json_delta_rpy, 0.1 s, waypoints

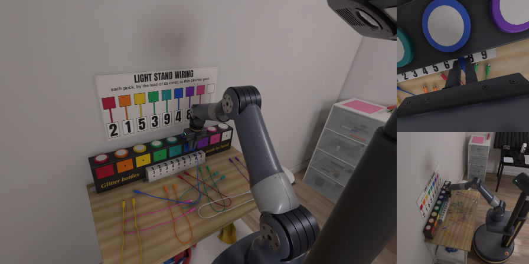R 675 -86 123, 20 1 -98, 1 -100 -1, 12. Base. Camera -84 386 712, 73 -49 -49, -53 -85 5

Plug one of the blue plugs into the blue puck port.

{"arm": {"position": {"x": 9.2, "y": 0.2, "z": 0.7}, "rotation": {"roll": -0.1, "pitch": -0.8, "yaw": 0.0}, "grip": 0.00}, "base": {"forward": 0.2, "left": 0.5, "turn_left": 0.0}}
